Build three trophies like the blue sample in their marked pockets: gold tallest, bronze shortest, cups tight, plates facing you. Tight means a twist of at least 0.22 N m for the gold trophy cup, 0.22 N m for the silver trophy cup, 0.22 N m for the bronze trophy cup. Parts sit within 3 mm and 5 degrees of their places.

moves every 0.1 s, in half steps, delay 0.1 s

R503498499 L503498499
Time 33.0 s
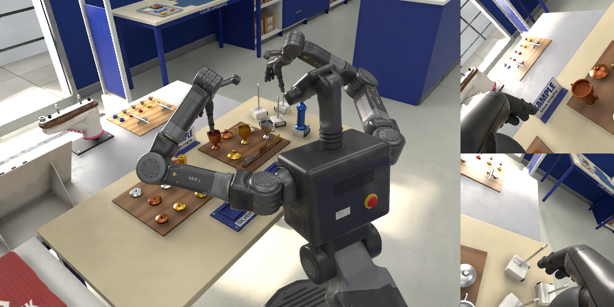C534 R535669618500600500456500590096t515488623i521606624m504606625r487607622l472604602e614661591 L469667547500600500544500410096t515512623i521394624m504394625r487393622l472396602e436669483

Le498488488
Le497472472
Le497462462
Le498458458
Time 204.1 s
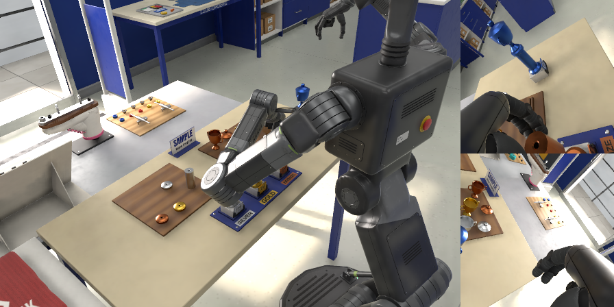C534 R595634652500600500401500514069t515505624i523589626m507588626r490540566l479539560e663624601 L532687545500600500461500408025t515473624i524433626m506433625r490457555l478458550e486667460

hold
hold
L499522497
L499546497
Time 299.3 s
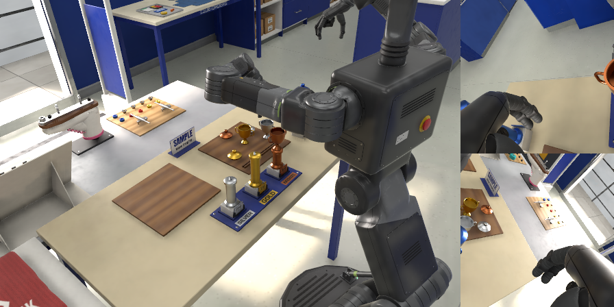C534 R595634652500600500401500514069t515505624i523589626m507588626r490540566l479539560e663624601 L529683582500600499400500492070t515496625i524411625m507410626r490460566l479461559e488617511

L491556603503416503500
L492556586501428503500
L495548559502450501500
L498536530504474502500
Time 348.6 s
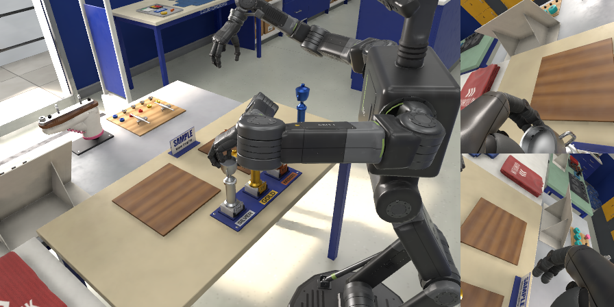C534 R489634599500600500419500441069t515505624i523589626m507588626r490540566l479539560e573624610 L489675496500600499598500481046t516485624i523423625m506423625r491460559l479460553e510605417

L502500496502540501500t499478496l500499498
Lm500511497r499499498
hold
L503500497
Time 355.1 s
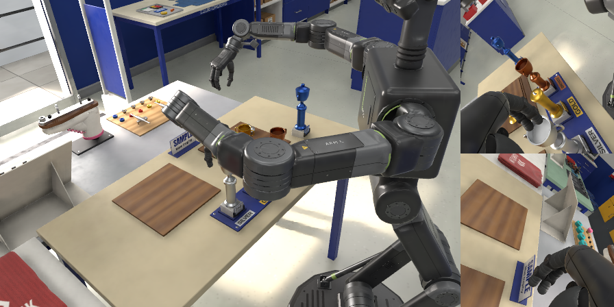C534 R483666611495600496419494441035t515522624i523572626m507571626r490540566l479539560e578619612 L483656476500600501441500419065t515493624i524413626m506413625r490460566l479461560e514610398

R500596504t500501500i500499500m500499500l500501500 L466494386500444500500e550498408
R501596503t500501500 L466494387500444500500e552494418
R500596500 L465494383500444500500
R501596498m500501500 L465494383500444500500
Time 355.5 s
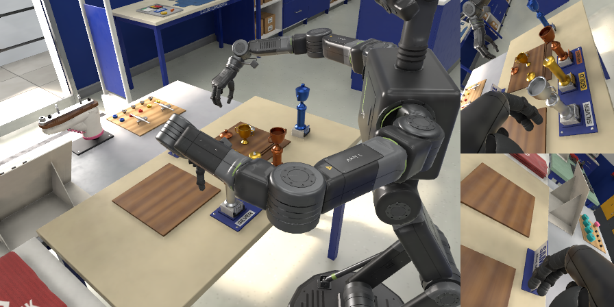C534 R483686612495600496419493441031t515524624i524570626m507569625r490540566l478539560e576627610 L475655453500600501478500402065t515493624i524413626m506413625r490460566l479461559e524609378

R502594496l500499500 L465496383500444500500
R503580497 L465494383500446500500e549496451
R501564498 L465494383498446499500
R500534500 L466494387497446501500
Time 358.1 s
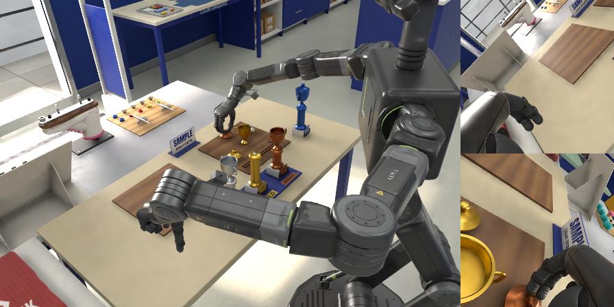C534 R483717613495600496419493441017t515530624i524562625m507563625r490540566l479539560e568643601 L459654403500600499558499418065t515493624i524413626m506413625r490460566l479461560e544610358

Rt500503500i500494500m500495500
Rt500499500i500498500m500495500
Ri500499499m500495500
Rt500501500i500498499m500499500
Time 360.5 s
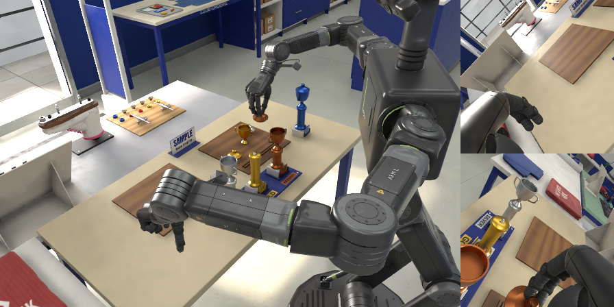C534 R519669562496600495432494427008t515533624i524556626m506555625r490543556l478542551e605618618 L459654403500600499558499418065t515493624i524413626m506413625r490460566l479461560e544610359

R558482420500490500500
R539512449498494499500 L500498500
R519534476
R506530492
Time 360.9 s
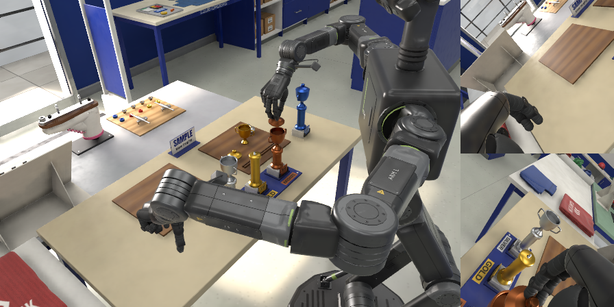C534 R531665546497600496437494423008t515533624i524556626m506555625r490543556l478542551e606618618 L459654402500600499558499419065t515493624i524413626m506413625r490460566l479461560e544610359

R503514499
hold
hold
hold
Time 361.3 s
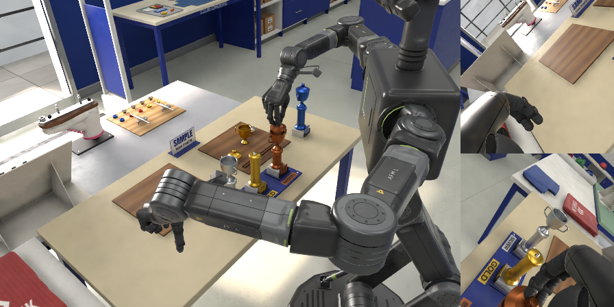C534 R532669545497600495437494423008t515533624i524556626m506555625r490543556l478542551e605619618 L459654403500600499558499418065t515493624i524413626m506413625r490460566l479461559e544610359

hold
R499498502
R498500504
Rt502512496m500497499
hold
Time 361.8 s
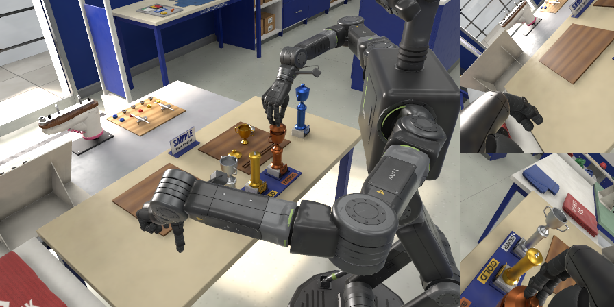C534 R531669545497600495437494423008t515533624i524556626m506555625r490543556l478542551e605619618 L459654403500600499558499418065t515493624i524413626m506413625r490460566l479461559e544610359

hold
hold
R502502501497500501500
R502504501
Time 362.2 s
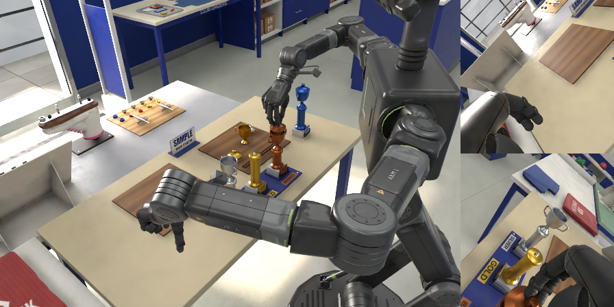C534 R531670545497600495437494423008t515533624i524556626m506555625r490543556l478542551e605619618 L459654403500600499558499418065t515493624i524413626m506413625r490460566l479461559e544610359

R502508501497500501500
R500510500
R502512501
R502510501
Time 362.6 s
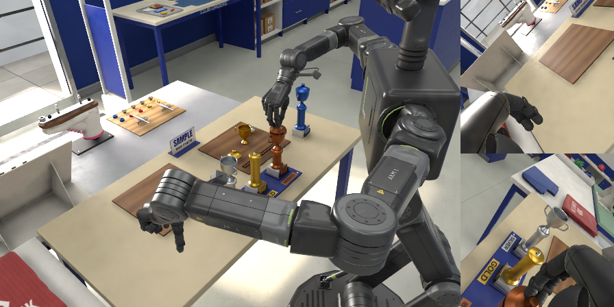C534 R531672545497600493437493423008t515533624i524556626m506555625r490543556l478542551e606619618 L459654403500600499558499418065t515493624i524413626m506413625r490460566l479461559e544610359

R502508501
R500504500
hold
hold
Rt501508498i499494498m500498499
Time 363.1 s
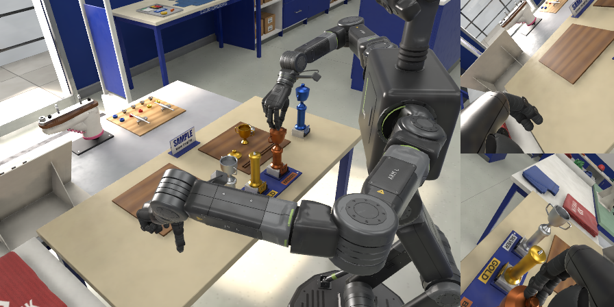C534 R531673545496600493437492423008t515532624i524556626m506555625r490543556l478542551e606619618 L459654403500600499558499418065t515493624i524413626m506413625r490460566l479461559e544610359

Rt500502500i500498500m500499500
Rt500499500i500501500m500501500
Rt500499500i500502500m500502500
Rt500498500i499502500m500503500
Rt500498500i500503500m500503500
Rt500494500i500508500m500508500r500499502l500499501
Rt501493500i500509500m500508500r500498504l500498504
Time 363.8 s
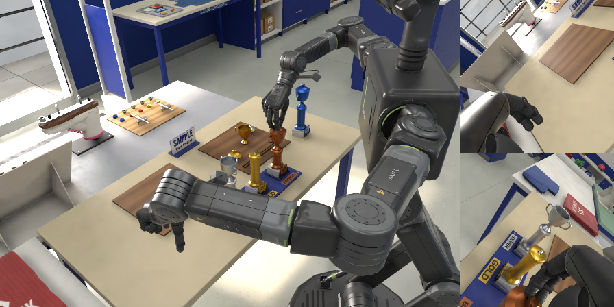C534 R531673545497600493437493423013t514530624i524558626m506558625r490543556l478542551e606619618 L459654403500600499558499419065t515493624i524413626m506413625r490460566l479461559e544610359

Rt501496500r500496505l501497504
Rt501501500m500503500r500498506l501499505
Rr500500504
Rt500502500r500501503l500500502
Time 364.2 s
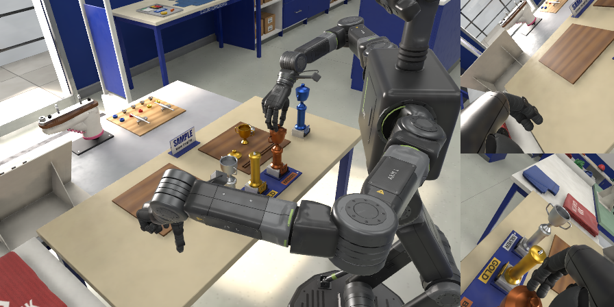C534 R531673545497600493437493423027t515525624i524567626m506566625r490540561l479539555e606619618 L459654403500600499558499419065t515493624i524413626m506413625r490460566l479461560e544610359

Rr500500502l500500502
Rr500500502
Rr500500502l500500502
hold
R502492501
R501482503
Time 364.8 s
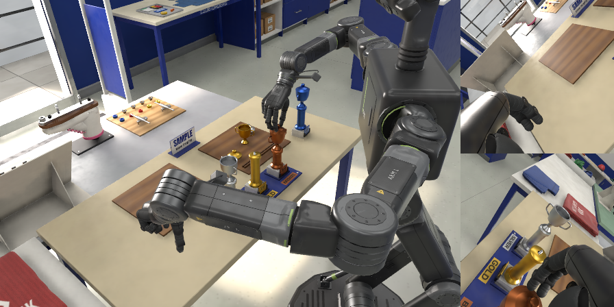C534 R531673545496600493437493423025t515526624i524567626m506567625r490541566l478539559e606619618 L459654403500600499558499418065t515493624i524413626m506413625r490460566l479461559e544610359

R500466504
R496460515t500497500i500503499m500503500
R486478548
R475508583
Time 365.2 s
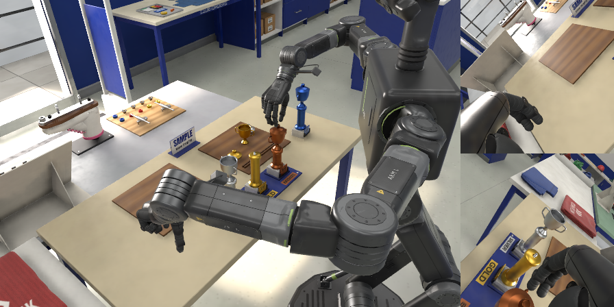C534 R531668546496600493437492423026t515526625i524567626m506567625r490541566l478539559e607618618 L459654403500600499558499418065t515493624i524413626m506413625r490460566l479461560e544610359

R470538600i500501500
R469554602
R469560602
R468558600
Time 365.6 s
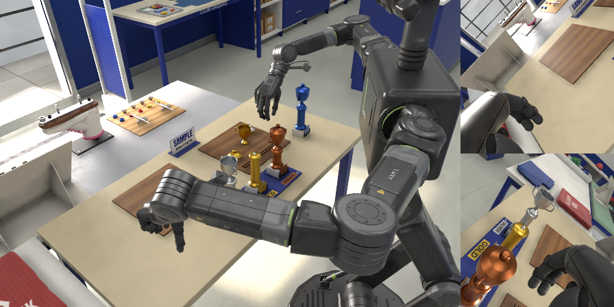C534 R525673565497600493437492423031t515524624i524570625m506570625r490541566l478539559e611618618 L459653403500600499558500419065t515493624i524413626m506413625r490460566l479461560e544610359

R468558600e478508501
R470558600e474508500
R470558600504500502500e466512498
R470560600
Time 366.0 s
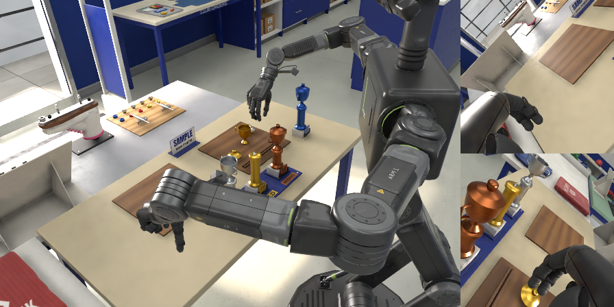C534 R519686586497600493437492423031t515524624i524570625m506570625r490541566l478539559e607620618 L459653403500600499558499419065t515493624i524413626m506413625r490460566l479461559e544609359

R468560600
R468558600
R471556599
R474554591
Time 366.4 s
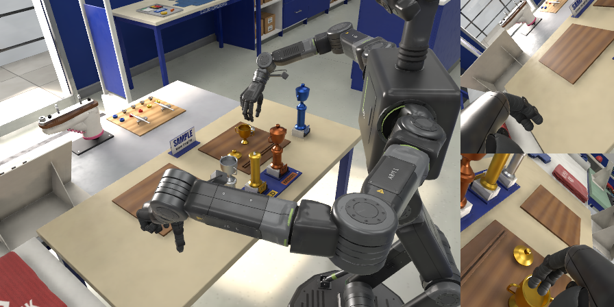C534 R512699607496600493437493423031t515524624i524570625m506570625r490541566l478539559e597625616 L459654403500600499558499419065t515493624i524413626m506413625r490460566l479461559e544609359

R480550568
R489542541504500502500
R495524517
hold
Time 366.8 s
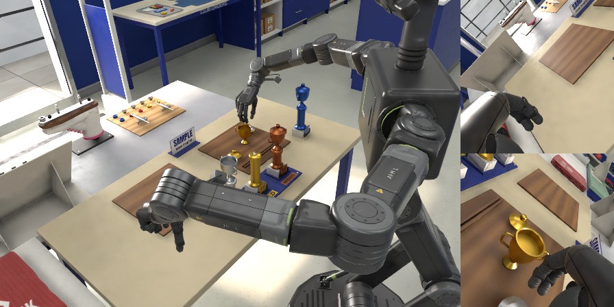C534 R507709621496600494437493423031t515524624i524570625m506570625r490541566l478539559e584634612 L459654403500600499558499419065t515493624i524413626m506413625r490460566l479461560e544609359

hold
R502496501
R502498501500500500500
hold
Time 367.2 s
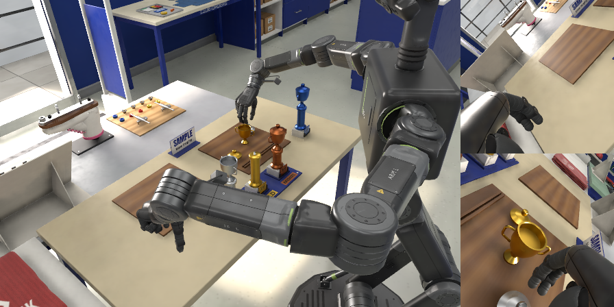C534 R507711622496600495437493423031t515524624i524570625m506570625r490541566l478539559e583634612 L459653403500600499558499419065t515493624i524413626m506413625r490460566l479461560e544609359

hold
hold
hold
R503496497
hold
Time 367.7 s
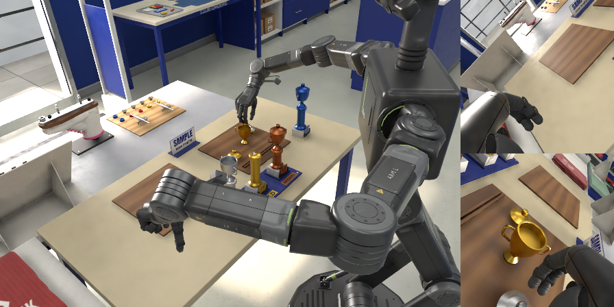C534 R507711622496600495437493422031t515524624i524570625m506570625r490541566l478539559e583635612 L459654403500600499558499418065t515493624i524413626m506413625r490460566l479461560e544609359

R503496499
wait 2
R503500499t500501500
R503512499t500505500i500496500m500495500
R500526500
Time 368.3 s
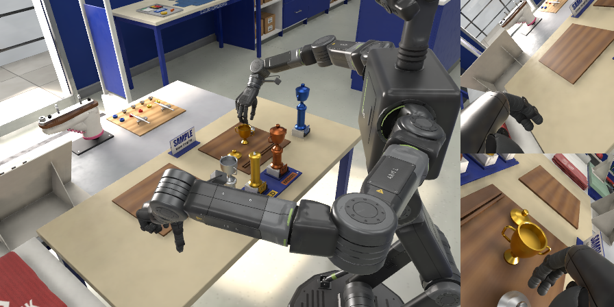C534 R507711622496600495437493422031t515524624i524570625m506570625r490541566l478539559e584634612 L459654403500600499558499419065t515493624i524413626m506413625r490460566l479461560e544609359

R500530500i500496500
R501526498t500503499i500499500l501500500e484510491
R502514501t500507498i500498499m500497499r500500498l501500499
R500506500t500504500i500496500m500495500r500499500l501500500
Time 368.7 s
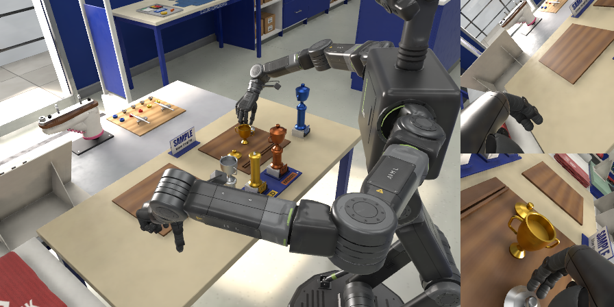C534 R507717622496600494437493422021t515530624i524566625m506565625r490541566l479539559e581637610 L459654403500600499558499418065t515493624i524413626m506413625r490460566l479461559e544609359

hold
R503498499t500501501m500496501r500500501l500500501
Rt500503500i500496500m500495500
Rt500504500i500496500m500495500
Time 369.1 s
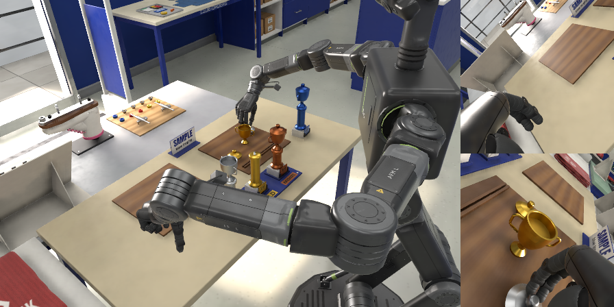C534 R507717622496600495437493422013t515533624i524562625m506559626r490540566l479539559e580638610 L459654403500600499558499418065t515493624i524413626m506413625r490460566l479461560e544609359

Rt500499500i500496500m500499499
Rt500501500i499500500m500498499
Rt500506498i499499499m500497498r500500499l500500499
Rt501511497i499497499m500495499r500500497l500500497
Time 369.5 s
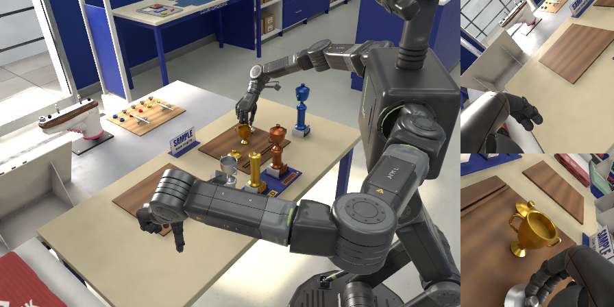C534 R507717622496600495437493422011t515533625i523560625m507557625r490540566l479539560e580638610 L459654403500600499558499419065t515493624i524413626m506413625r490460566l479461560e544609359

R503494499t501509497i500497499m499496499
R503472499t500508498i500496499r500500497
R501444498r500500497l501501498
R501416492t500508498i499495498l501501498
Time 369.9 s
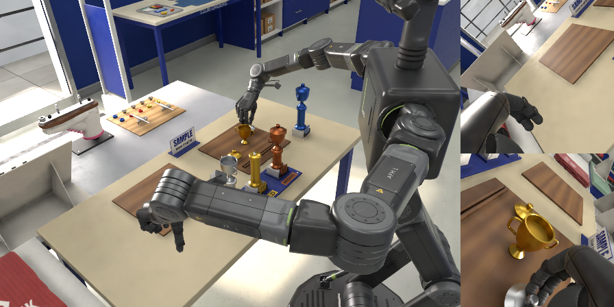C534 R507714622496600495437493422008t516535624i524560625m506556625r490540563l479539557e581637610 L459654403500600499558499418065t515493624i524413626m506413625r490460566l479461559e544609359

R500402480m500497498r500500497l501501498
R496400459r500500497l500500498
R492406433l500500498
R488424406r500501497l500500498e530464511
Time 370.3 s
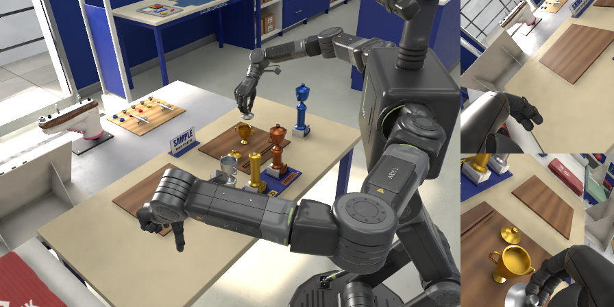C534 R506695616496600495437493422007t515536624i524560625m506555625r490540559l479540554e589628615 L459653403500600499558499419065t515493624i524413626m506413625r490460566l479461560e544609359

R485442387e515474506
R484454376e501480503
R484458374r499501499l500501499
R485460372t500509497i499494498
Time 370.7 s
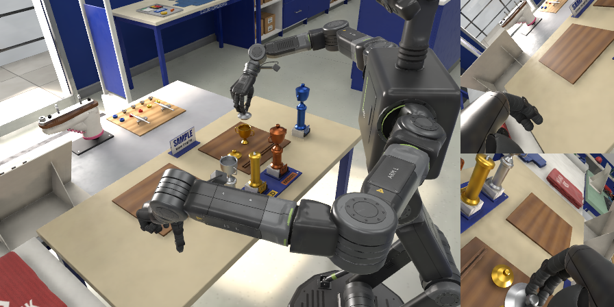C534 R503684593496600495437494422007t515535624i524560625m506555625r491541557l479540552e593622616 L459654403500600499558499419065t515493624i524413626m506413625r490460566l479461560e544609359

R484460374r499501499
R484460374r500502499
R484458374e449484487
R484458374
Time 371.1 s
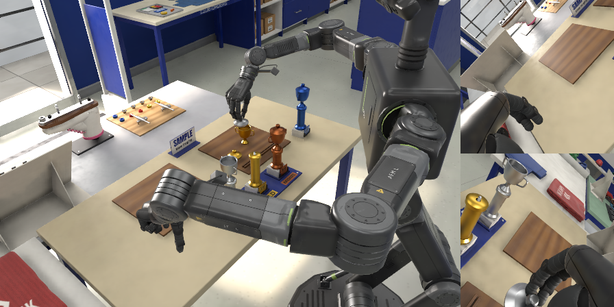C534 R499676567496600495437493422007t515536624i524560625m506556625r490543556l478541551e588620615 L459654403500600499558499418065t515493624i524413626m506413625r490460566l479461560e544609359

R484460376501500498500
R484460374
R484460374
R486460374t501509497e422472454
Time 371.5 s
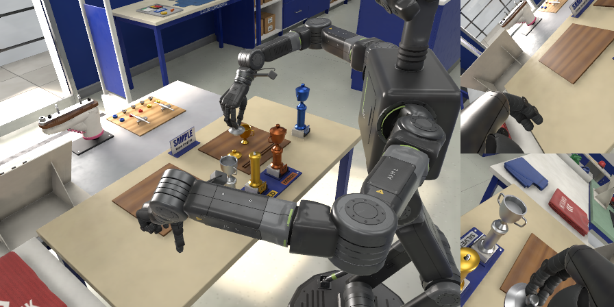C534 R495668541497600496437495422007t515536624i524560625m506556625r490543556l478541551e574617610 L459654403500600499558499419065t515493624i524413626m506413625r490460566l479461559e544609359

R486460374t501510497
R485458376i499493498
R485460378
R487472388
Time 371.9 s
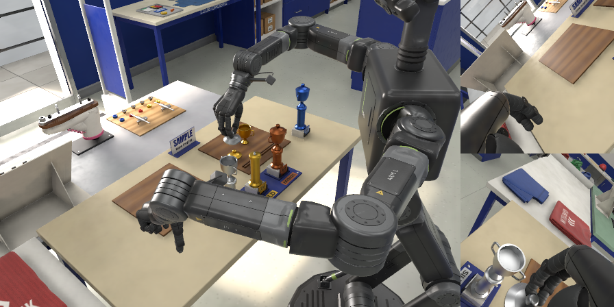C534 R492660514497600496437495422007t515536624i524560625m506556625r490543556l478541551e557611600 L459654402500600499558499419065t515493624i524413626m506413625r490460566l479461560e544610359

R489490404e441486435
R494516437e461500455
R498536473e480512476
R502532494
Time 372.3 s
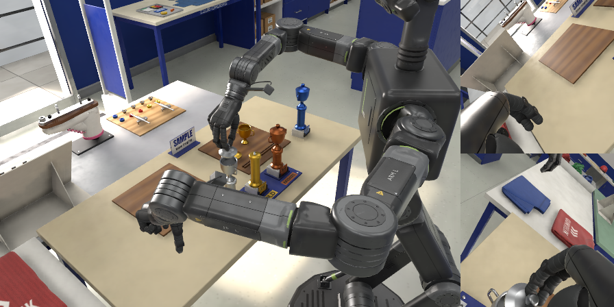C534 R489660496497600496437495422007t515536624i524560625m506556625r490543556l478541551e544608587 L459654402500600499558500418065t515493624i524413626m506413625r490460566l479461559e544609359

hold
R503500503
hold
Rt500508497i498494498m501498499
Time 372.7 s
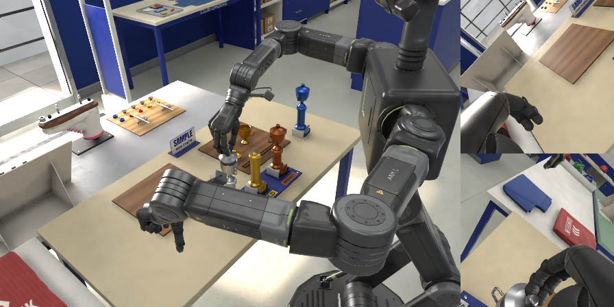C534 R489663496497600495437494422007t515536624i524560625m506556625r490543556l478541551e544610586 L459654403500600499558499418065t515493624i524413626m506413625r490460566l479461560e544609359

Rt500506498i498495498m501498500
hold
R502498505m500498500
Rt501508498
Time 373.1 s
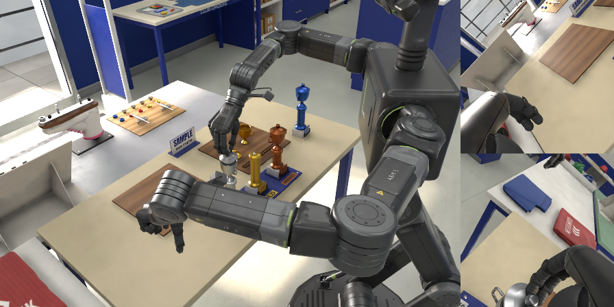C534 R489663496497600495437494422007t515535624i523560625m507556625r490543556l478541551e544610586 L459654402500600499558499419065t515493624i524413626m506413625r490460566l479461559e544609359

hold
hold
Ri499494498
R503500503499500502500
R503504503t501509497m500498499
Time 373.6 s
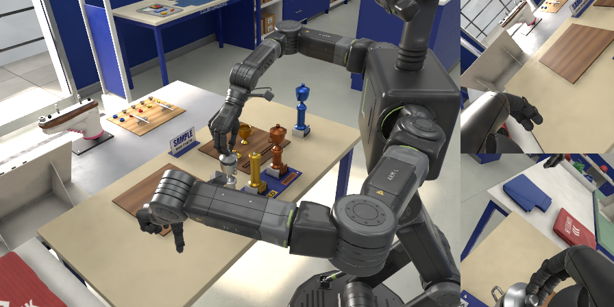C534 R489663497497600495437494422007t515536624i523560625m506556626r490543556l478541551e544610586 L459654402500600499558499418065t515493624i524413626m506413625r490460566l479461559e544609359

R503508503
R503510503i499493498
R501510503m500497499
R502510501
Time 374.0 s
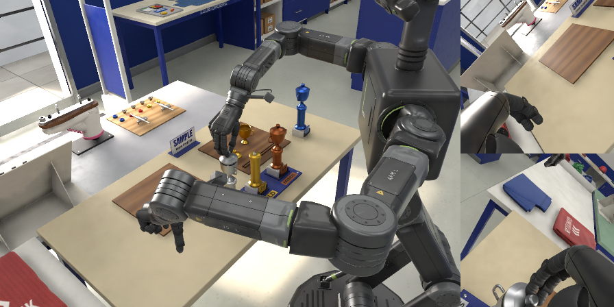C534 R489665497496600495437494422007t515536624i524560625m506556625r490543556l478541551e544611587 L459654402500600499558499418065t515493624i524413626m506413625r490460566l479461560e544609359

R502508501t501509497
R504504502
Rt501510497
R503500503502500501500
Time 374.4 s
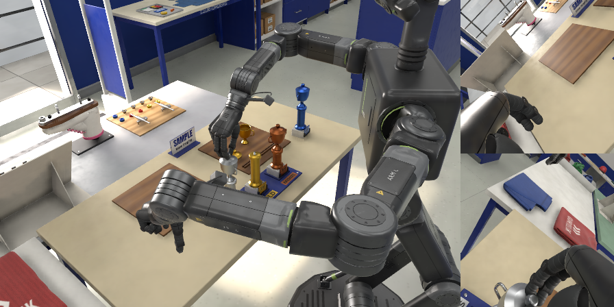C534 R489667497496600495437494422007t515536624i524560625m507555625r490543556l478541551e544612587 L459654402500600499558499418065t515493624i524413626m506413625r490460566l479461559e544609359

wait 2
Rt501507498i499495498m500498499
Rt500502500i500499500m500499500
Rt500499500i500501500m500501500
Rt500499500i500501500m500502500
Rt500498500i500502500m500502500
Rt500497500i500502500m500503500
Rt500494500i500506500m500509500r500499502l500499502
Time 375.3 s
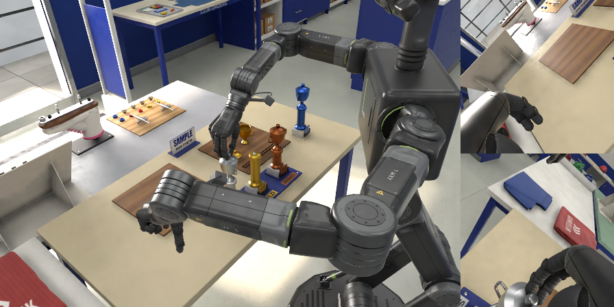C534 R489667497496600496437494422010t515534624i524562625m506557625r490543556l478541551e544612587 L459654402500600499558499418065t515493624i524413626m506413625r490460566l479461559e544609359

Rt500494500i499506500m500512500r500498504
Ri499504500r500497505l500498505
Ri499500500m500503500r500499506l500499503
R502496501i500499500m500499500r500500504
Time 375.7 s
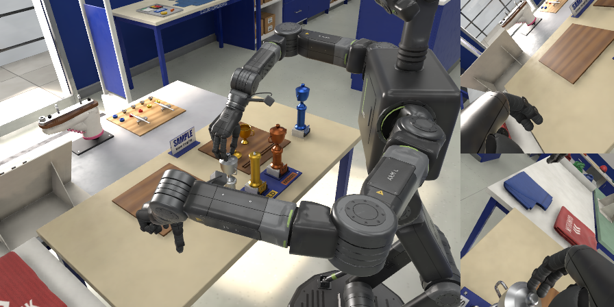C534 R489667497496600496437494422025t515528624i524568625m506568625r490541559l478540554e544612587 L459654402500600499558499418065t515493624i524413626m506413625r490460566l479461559e544609359

Rr500501503l501500502
Rr500500502
Rr500500502
Rl500500502
Rr500499501
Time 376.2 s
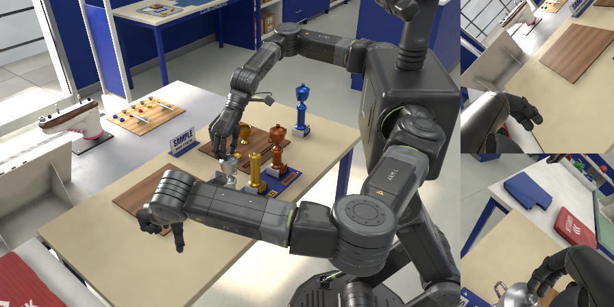C534 R489667497496600496437494422025t515527624i524567625m506567625r490541565l479539558e544612586 L459654402500600499558499418065t515493624i524413626m506413625r490460566l479461560e544609359

R504492502r500499501
R503482503
R503462508
R507454520t500496500i500503500m500504500
R510472559500498500500t500490500i500509500m500509500
